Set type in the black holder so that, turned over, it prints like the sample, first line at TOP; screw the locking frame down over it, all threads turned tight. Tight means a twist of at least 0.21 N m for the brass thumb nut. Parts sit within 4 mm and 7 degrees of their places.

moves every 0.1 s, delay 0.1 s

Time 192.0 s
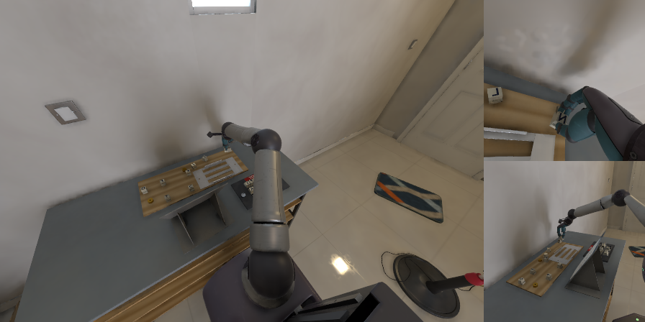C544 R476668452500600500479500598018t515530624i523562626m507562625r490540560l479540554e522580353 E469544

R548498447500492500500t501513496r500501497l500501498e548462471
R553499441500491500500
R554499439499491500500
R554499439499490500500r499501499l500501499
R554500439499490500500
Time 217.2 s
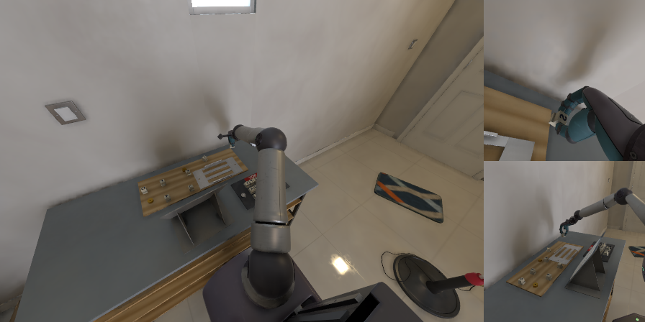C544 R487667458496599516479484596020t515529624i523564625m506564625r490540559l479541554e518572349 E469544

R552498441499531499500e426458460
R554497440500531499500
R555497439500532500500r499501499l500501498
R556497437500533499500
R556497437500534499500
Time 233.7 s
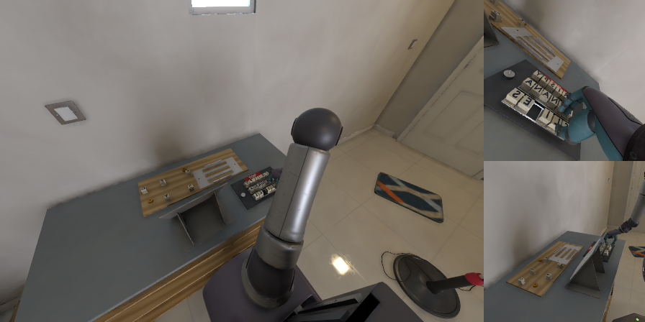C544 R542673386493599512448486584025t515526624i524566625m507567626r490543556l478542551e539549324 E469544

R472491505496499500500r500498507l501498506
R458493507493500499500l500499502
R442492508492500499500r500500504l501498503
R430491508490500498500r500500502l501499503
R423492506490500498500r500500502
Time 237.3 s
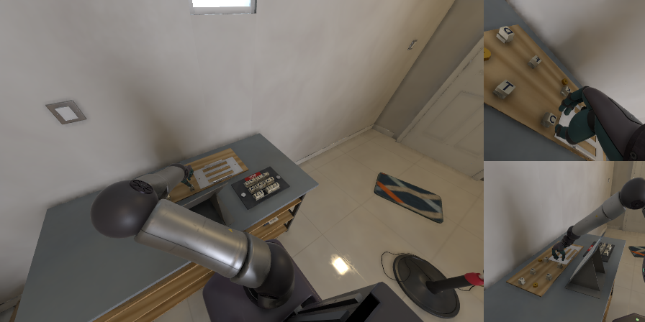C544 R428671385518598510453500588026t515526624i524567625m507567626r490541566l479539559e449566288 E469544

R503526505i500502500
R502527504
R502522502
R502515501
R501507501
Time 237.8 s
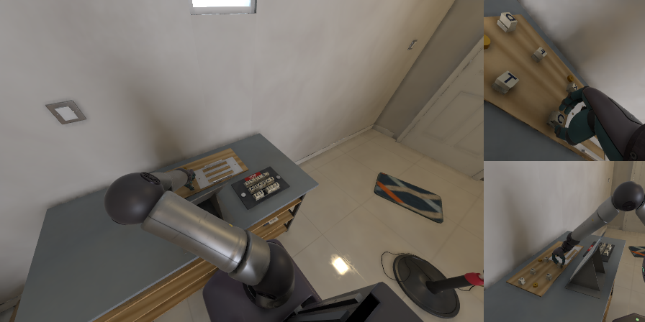C544 R429681386519598510453500588030t514524624i524569625m507569626r490541566l479539559e448569296 E469544

R501502500
R501500500
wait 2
Rt501506500i500495500m500494500
R501500500
R501501500i500495500m500494500
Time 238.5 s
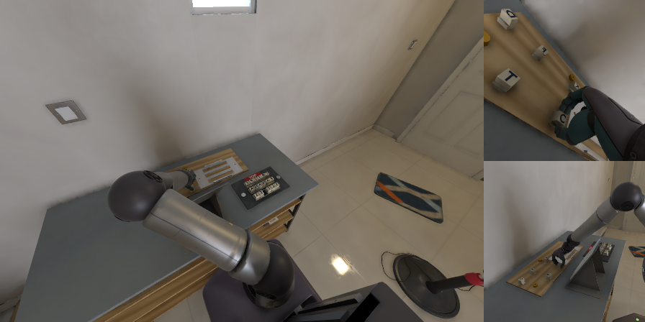C544 R429682386518598510452500588025t515527624i524567625m507566626r490541566l479539559e448569296 E469544

Rt500505500i500495500m500494499
Rt500499500i500495500m500499499
R501498499t500502499i500499499m500498499
R501491499t501507498i499498499m499496499r500500499
R501482499t501513496i499497498m499494498r500500497l500500498
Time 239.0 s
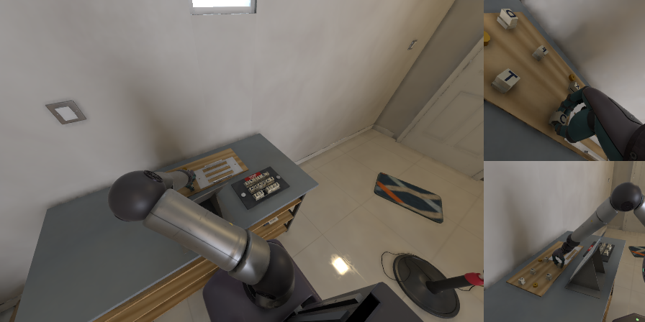C544 R429682386518598510452500588020t515528625i524563625m507563625r490541566l479539559e448569296 E469544

R501472500t501515496i499495498m499493497l501500497
R503464499500499501500i499494498r500500497e507485484
R511453499503497502500t501513497r500500497l501501497e523468489
R520448498507495504500e545450498
R527459497509495505500r500500497l500500498e562445517
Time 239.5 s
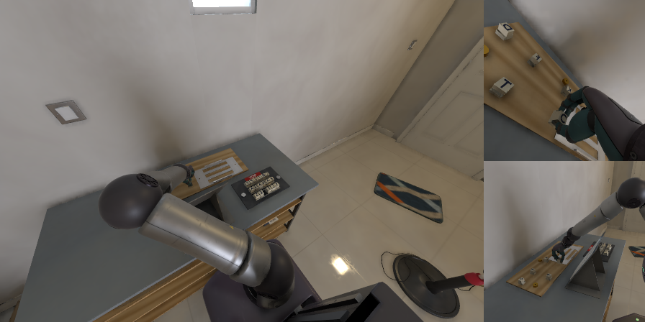C544 R430669386517598512451498587018t515530624i523563625m506562625r490541561l479539555e455560291 E469544

R528477496509495505500r500500497l500500498e572451535
R525489496509494505500e575463545
R524492497509494505500r500501497l500501498e571474543
R520491497508497505500
R515493497505502504500
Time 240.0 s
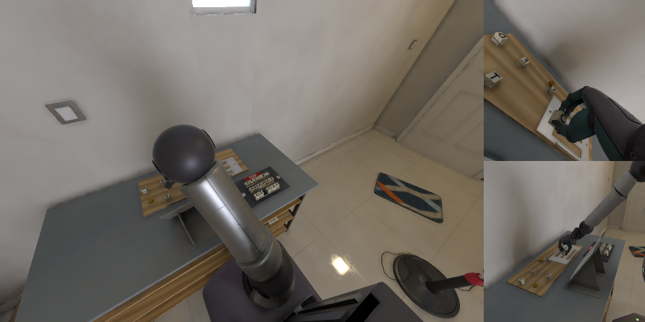C544 R441660385509596526445483582018t515530624i523563625m506562625r490541557l479540552e483544306 E469544

R515497497502510502500
R520500498499520500500t500513496r499501499l500501499
R526499499498526499500
R527498499498529499500
R528498499499530500500e482504484
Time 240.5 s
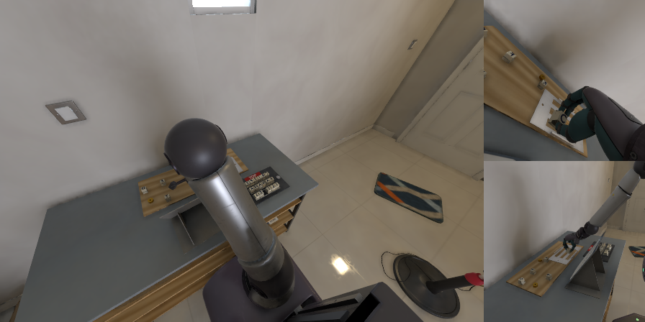C544 R449659385513596525464481591017t515530624i523563625m506562625r490542556l478541551e477544298 E469544

R528499499498531500500e494502497
R535499499498536500500e502501508
R542500498496543500500
R548500497496548500500
R550501496495551500500
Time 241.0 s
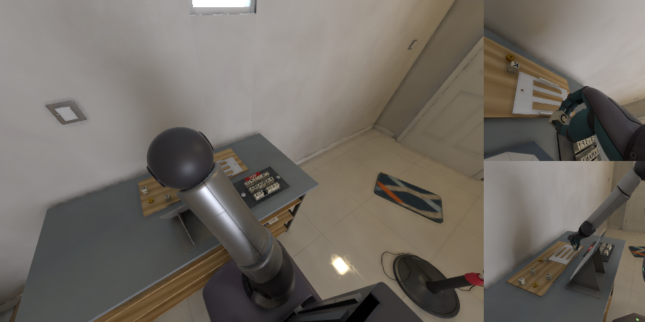C544 R463659384522597514514483598017t515530624i523563625m506562625r490542556l478541551e476545300 E469544

R551500497496553501500
R552500497496553502500
R553499498497553502500
R553500498497553502500
R553500499498553503500e508514534
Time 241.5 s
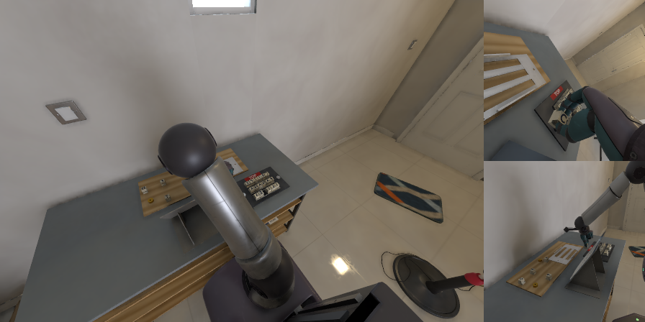C544 R484659382521597490578489562017t515530624i523563625m506562625r490542556l478541551e476550310 E469544

R554501498499553503500e512514536
R555503498499553503500t499512497i500494499r500501500l500501500
R555506497500552503500
R554510497500552503500
R554513496501552503500
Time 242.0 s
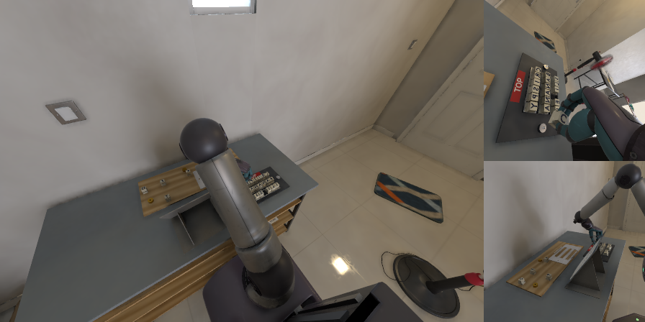C544 R505661381504598479599494490018t514530624i524562625m506562625r490543556l478542551e482556325 E469544

R553515495501552503500t501513496
R552516495502550503500
R547515495502545503500
R540514496502538502500
R528511497501528502500
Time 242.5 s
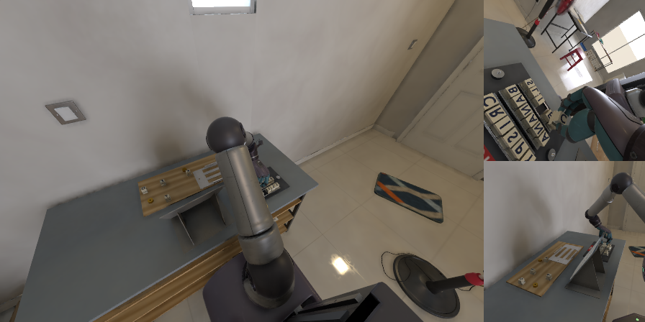C544 R526667379486598485568499427017t514530624i524562625m506562625r490543556l478542551e493564339 E469544

R518508498501518501500
R509507498
R504507498
R501508499
R500507499
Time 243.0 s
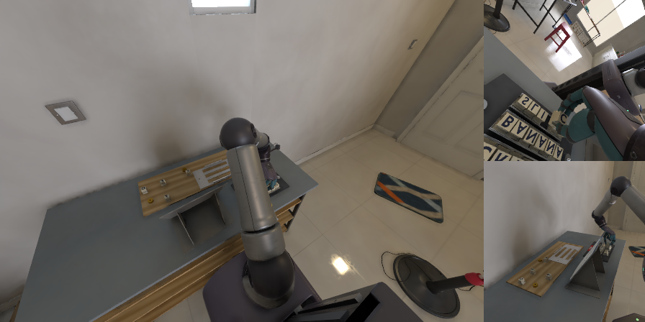C544 R532671379482598489551500414017t514530624i524562625m506562625r490543556l478542551e497566342 E469544

R500505499
R500503499
hold
Rt502513496i499495498m500494498
hold
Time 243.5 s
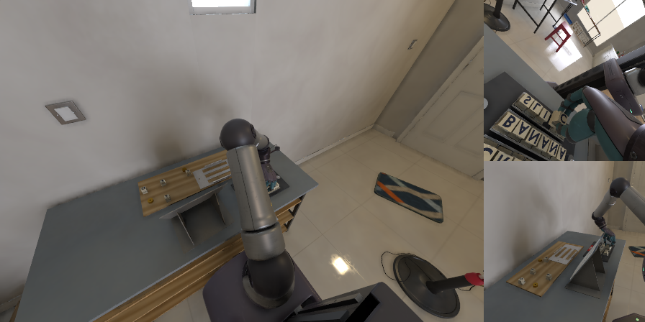C544 R532673379482598489551500414017t514530624i524562625m506562625r490543556l478542551e497567343 E469544

hold
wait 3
R500499499
R499499499
hold
hold
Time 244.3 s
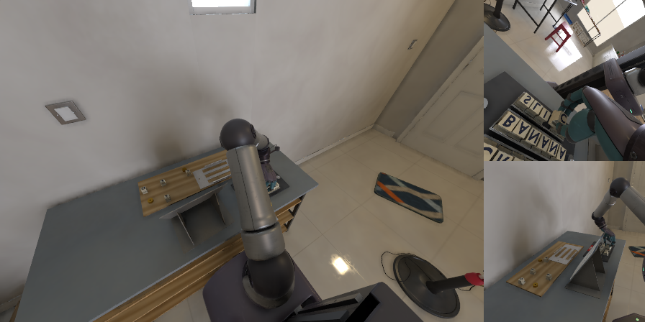C544 R531673379482598489551500414017t514530624i524563625m506563626r490543556l478542551e497567343 E469544

hold
R500503499497500502500
R499507499495500503500e508509509
R499511499495500503500
R499512499
R500511499
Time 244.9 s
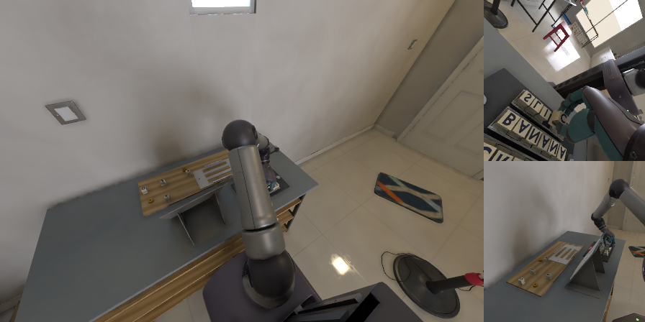C544 R531676378479597485551497414017t514530624i524563625m506563626r490543556l478542551e499570345 E469544

R500509500
R501506500
R500503499
R500501499
hold
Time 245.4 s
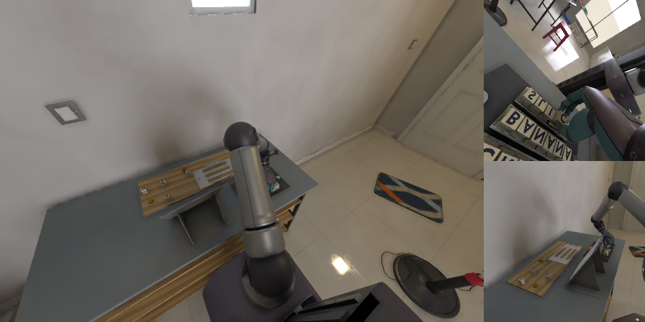C544 R531679378479597484551497414017t514530624i524563625m506563626r490543556l478542551e499572347 E469544

hold
R501500499t503513496i499494498m500493497
R501501499
R501502499
R501503499
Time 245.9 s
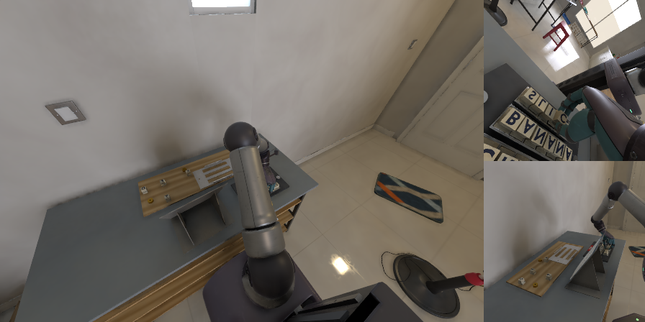C544 R531679378479597484551497414017t516530624i524563625m507562625r490543556l478542551e499572347 E469544

R500505499t501512497
R500507499
R500508499
R500508499
hold
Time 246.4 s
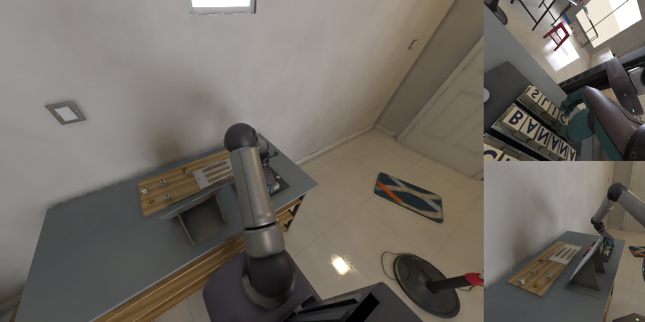C544 R531682378479597484551497414018t515530624i524563625m507562625r490543556l478542551e499574348 E469544

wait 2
Rt501507498i499497499m500497499
R500499499t500501500i500499500m500499500
R500494499t500498500i500502500m500502500
R500488499t500497500i500503500m500503500
R501476499
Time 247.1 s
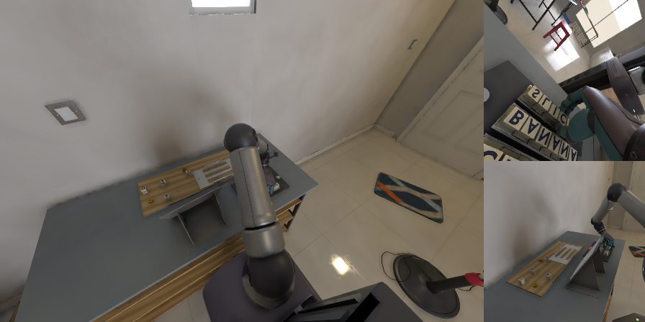C544 R531681378479597485551497414022t515528624i523564625m507564626r490543556l478542551e499573347 E469544

R501467499i500501500
R501463500i500501500m500502500r500498503l501498502
R500466499r500497504l500499503
R500474499r500498506l500499504
R500483499l500499503
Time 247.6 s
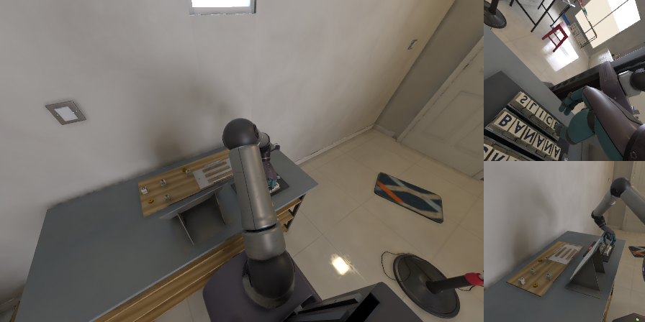C544 R531668378479597485551498414025t515527624i523566625m507567626r490540560l478541554e499566342 E469544

R500491499i500501500l501497504
Rr500500502l501498503
Rr500500502l501499503
Rr500500502
Rr500500502
Rl500501501
Rt500498501i500502501m500501500r500500501
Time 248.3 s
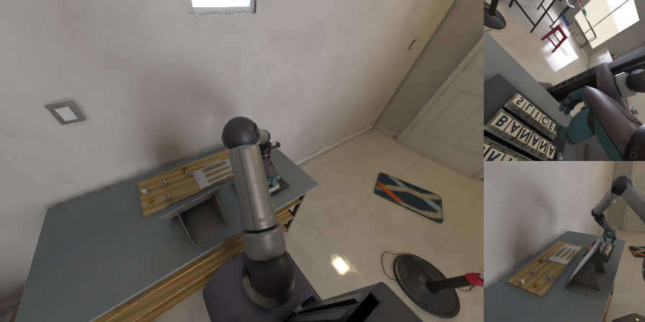C544 R531666378479597484551497414026t515527624i523567625m507567626r490540566l479539559e499565342 E469544

Rt500491502i500511503m500507501r500500504l500500501
Rt500477502i499523503m499519502r499502527l501498514
Rt500468499i498532499m498526502r497528551l499510538
Rt500471497m498527500r497553551l494541547
Ri498515496m498522497r498563528l492562529
Rt500492498r500536506l494551506
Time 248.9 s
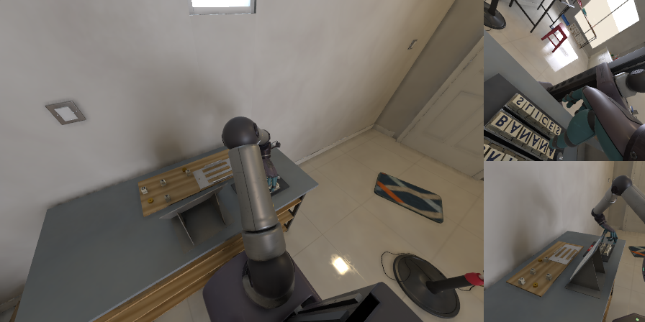C544 R531666378479597485551497414092t515493624i522601626m505597628r487576622l475561607e499565342 E469544

Rr501518498l499526495
Rm500502500r500508498l501509496
R497499501501500500500t500511501i500490500m500487500r500492499l501477504
R492499503502500500500m500487500r500490499l500493503
R480499508504500499500t500514501i500490500m500488500r500489500l500496502
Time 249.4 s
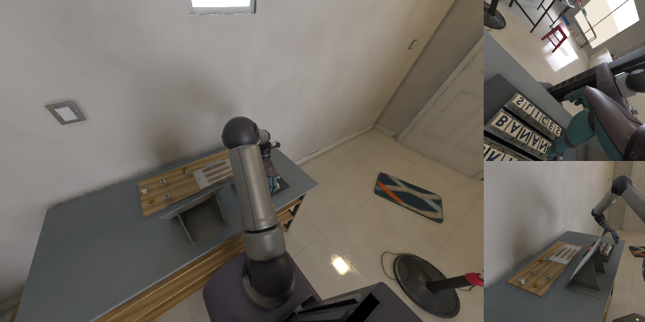C544 R530666379479597485551498414089t515494624i520597626m504599625r487599622l472588608e498565341 E469544

R466499513506499498500t500512500i501491499m500488500r500489500l500495500
R450499519509498497500t500512500i500489500m500488500r500488500l500485501
R437499524512498496500t500512500i500489500m500488500r500489500
R428500527514498496500t500511500i500488500m500488500r500488500l500488500
R424501529515498496500t500510500i500488500m500488500r500488500l500488500
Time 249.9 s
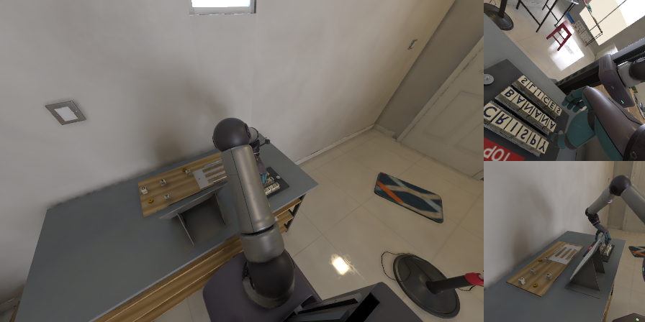C544 R513666386483598496553505415053t515512625i521581626m504581625r488582622l472576609e489565338 E469544

R423506529515498496500t500509500i500488500m500488500r500488500l500488500
R424514529515497496500t500510500i500488500m500488500r500488500l500495500
R431522527513497497500t500510500m500489500r500489500l501497500
R441528523512498497500t500511500i500494500m500495500r500494500
R457527517509499498500t500505500i500496500m500496500r500496500
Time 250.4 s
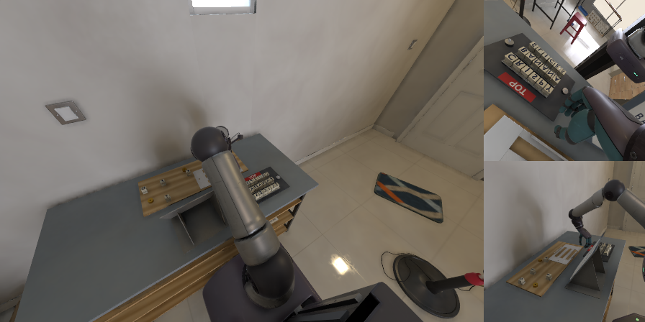C544 R482671400489598515557519420021t515527625i521563626m504562625r488563622l472564609e475573336 E469544

R472523511506499499500t500504500
R486515505t500504499i500496499m500498499
R495508502t500502500i500499500m500499500
R499503500
Ri500501500m500501500
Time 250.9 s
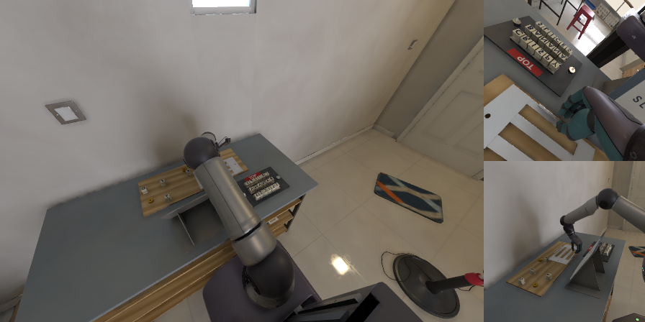C544 R472679404491597522558523422011t515534624i521559625m504560625r488561622l473563609e471579337 E469544

Ri500501500
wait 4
R502499500
hold
hold
hold
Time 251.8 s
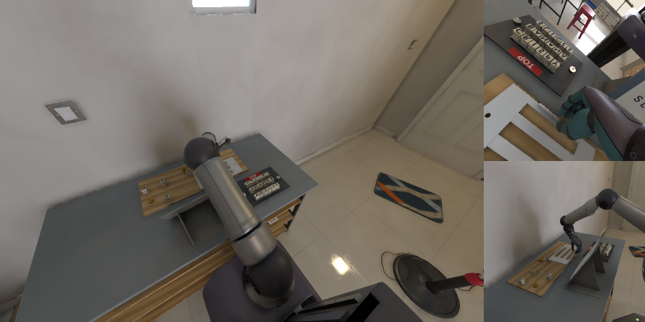C544 R472679404490597522558523422012t515533625i521560625m504561625r488561622l473563609e471579337 E469544

hold
R501505499501500500500e502502502
R500511499
R500516499
R501516499499500499500
R501513499498500499500
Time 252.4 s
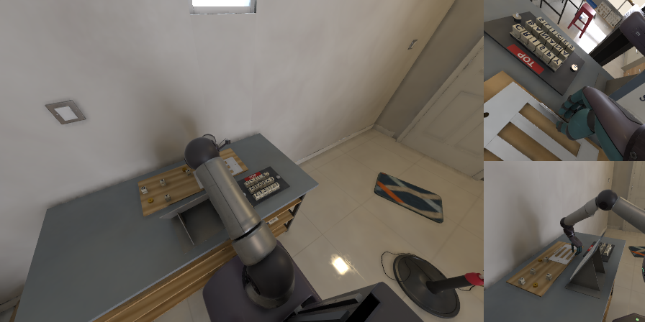C544 R472683404491597522558524422012t515533625i521560625m504561625r488561622l473563609e471580338 E469544

R502510498498500498500
R503505495
R505503492500500500500
R506502491506500505500
R506502492512500509500
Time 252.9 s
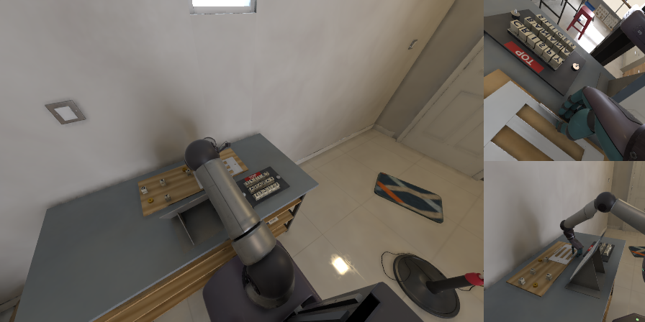C544 R473686402491597522558523422014t515531625i521560625m504561625r488561622l473563609e471581338 E469544

R505502493516499512500
R504503494517499512500t500503499
R503503496516499511500t500504499
R502503496513499510500t500504498
R502501497509499506500t500504498
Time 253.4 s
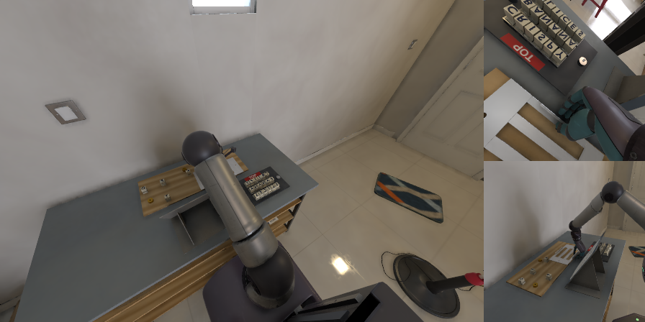C544 R474687401475587543553549431014t515532625i521560625m504561625r488561622l473563609e474569332 E469544

R502500498t500504499
Rt500504499
Rm500501501
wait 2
Rt500502500m500501501
R501500500500500501500t500499501i500495500m500496501r500494500l500495500
R501501500501500501500t500498500m500495500
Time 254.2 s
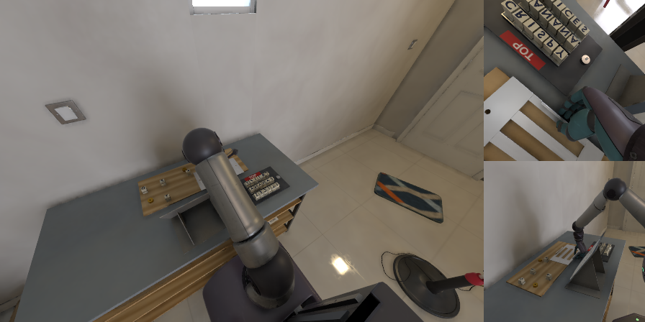C544 R474687401473585546552553433011t515534624i521560626m504560625r488560622l473563609e475567331 E469544

R501501500502500502500i500494500m500494500r500494500l500495500
R500501499t500499500i500499500m500494500r500494500l500495500
R500501500t501508498i500495498m500498499l500494500
Rt501510498
Rt501512497i500495498m500499498r500498499l500496500
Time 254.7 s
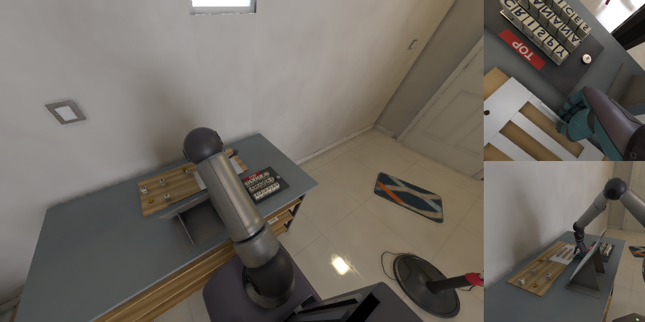C544 R474687401472584547551555434007t515533624i521555625m504554626r487551622l472554609e475567331 E469544

R501499499t501512497i499495498m500498499
R501498499t501512497i499494498m500497499
R501496499t501513496i499493498
R501494499t501514495
R501490499t501515495i500491497m500496498
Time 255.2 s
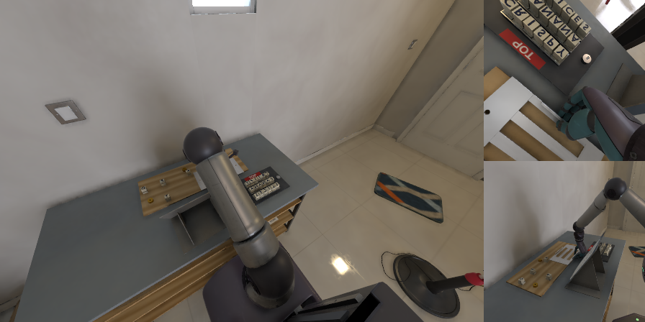C544 R474687401472584547551554434005t515535624i520555626m504554625r487550621l472551609e475566331 E469544

R501486500t501516495i500489496m500495498r501498499
R501482500t501517494
R501479500t501519493
R501477500t501521492i499488495r500499500
R501477500t501523491m501495497
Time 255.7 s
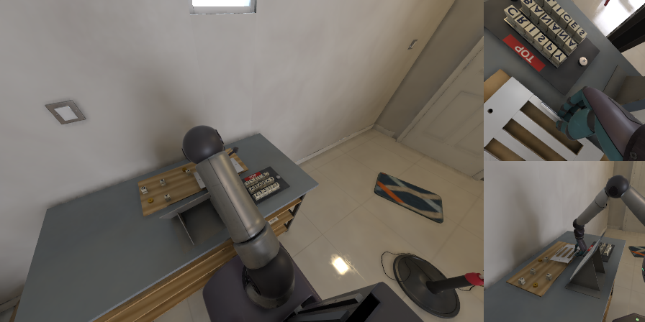C544 R474681401472584547551554433006t516534625i521555626m503553625r488549621l472551609e476563328 E469544

R500479499
R500482499t501525490i498487495m501494497
R500486499t501526489r500498499
R501490500t501528488i499486494
R501493500
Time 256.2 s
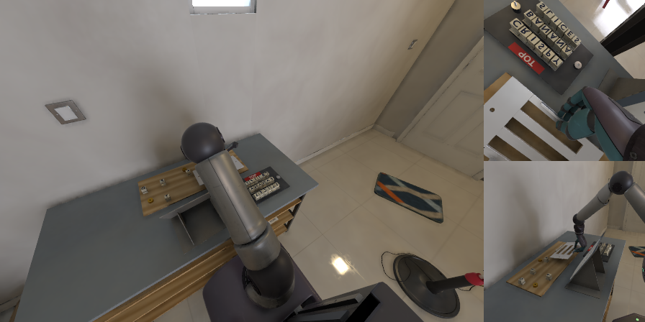C544 R474674401472584546552554433005t516534625i520555626m504553624r488549621l472551609e477559325 E469544

Rt501529488i500484494r500498499
Rt501530487i498485494
Rt502531486m500494498
Rt502532485i498484492r501496499
hold
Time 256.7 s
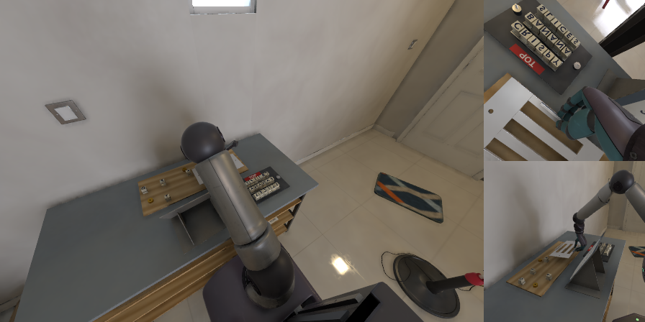C544 R474673401472584546552554433004t516535625i520554626m504553625r487549621l472551609e477559325 E469544

Rt502534484i499482492m501493497r501498499
Rt501535483i495484493r501496498
Rt502536482m501492496
R501498499501500501500t502537481i496483492
R501497499i503482491m500492495r500498499
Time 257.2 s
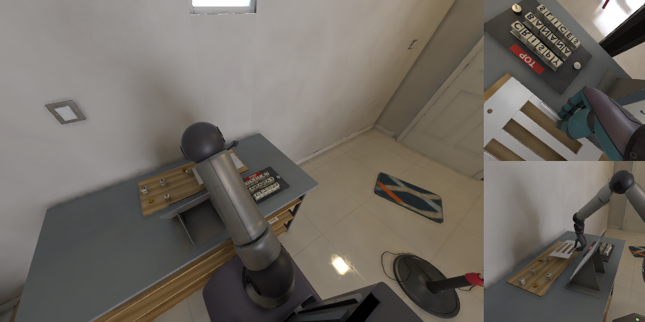C544 R474673401472584546552554433003t516535624i516554625m505553625r488546620l472551609e477559325 E469544

R501496500t501536480i501479490r500499499
R501494500t500537479i497480490r501497498
R501492500t502538479m501491495r501494497
R501491499
R501492499t501539478i498479490m501490495
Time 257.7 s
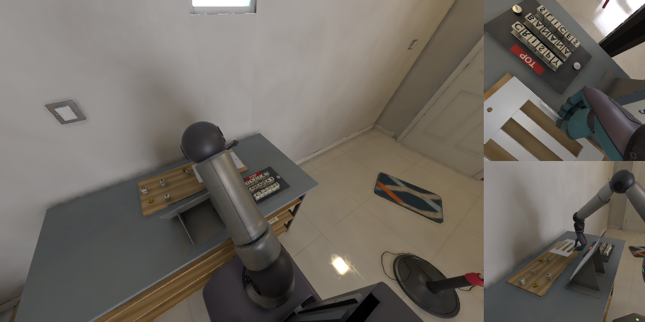C544 R474671401472584547551554434002t517536624i522554625m504553625r488548621l472551609e478558324 E469544

R503494501501499500500
R505496504501497500500
R509496510501492501500
R514496515501488501500
R519495520501482501500
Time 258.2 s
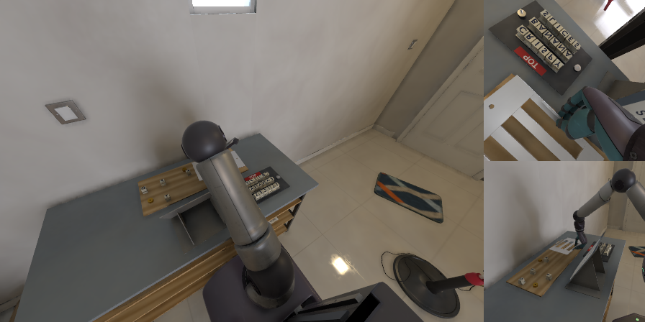C544 R475669403469584545555554436002t517537624i520554625m505553625r488547620l472551609e480558326 E469544

R523495523501478501500i499478489r501495497
R525495524501475501500
R525495524501474501500
R524495522501474501500t500539477r502495498
R524495521501474501500
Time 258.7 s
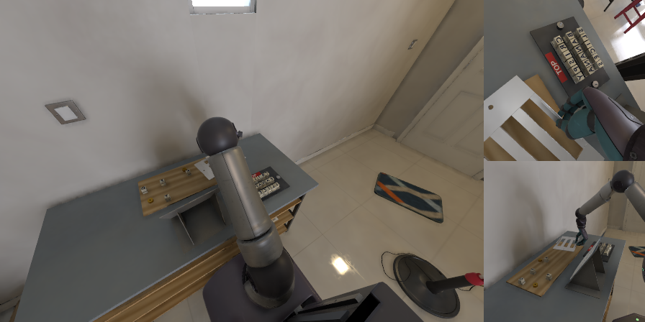C544 R484668412456584533572555457002t517537624i521554625m505553625r487547620l472551609e488560332 E469544

R523496519500474501500
R522496517500475501500
R521496515500475501500
R520496514501475501500
R520497512501474501500
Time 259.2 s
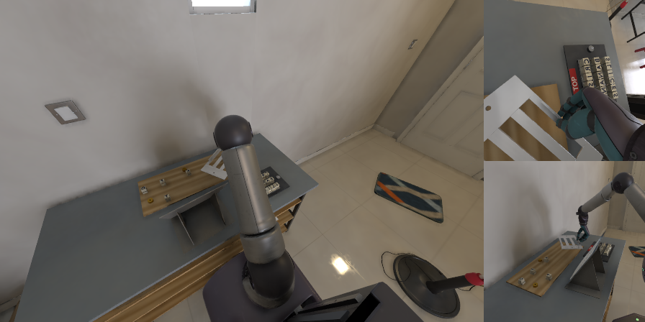C544 R493667419447584513583555486002t517537624i522554625m505553625r488547621l472551609e497562338 E469544

R519497511501474501500t499538478r501494496e523505512
R518498510500474501500e523506512
R517497509500474501500e523506511
R517498507500474501500e521507510
R516498505500474501500e520506508
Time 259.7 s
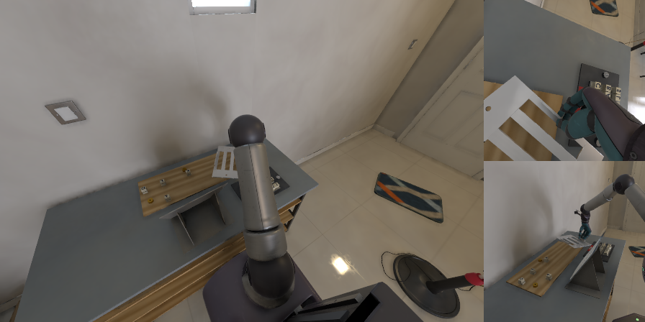C544 R500667423446584492582555518002t517537624i522554625m505553625r489547620l472551609e506564342 E469544

R515498504500474501500e518507508
R514498503500474501500e518506507
R513499502500474501500e517506506
R513499501500475501500e517506506
R512500499500475500500e516505505
